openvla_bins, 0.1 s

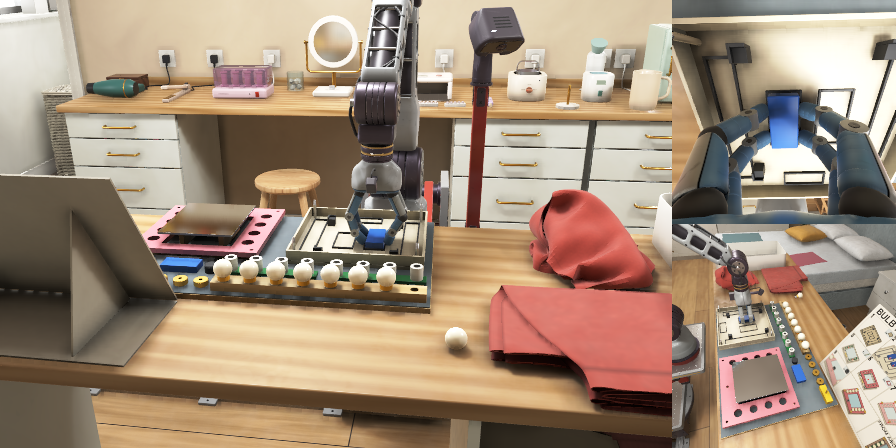R 78 19 1235, 1 93 36, -99 -4 15, 31, tips 18 -23 147, 18 23 146, -18 23 146, -18 -23 147. Base. Camera 1314, -2 -93 -37

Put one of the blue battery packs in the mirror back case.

128 128 128 128 128 128 64 129 127 128 128 129 128 128 129 128 128 127 128 128 128 128
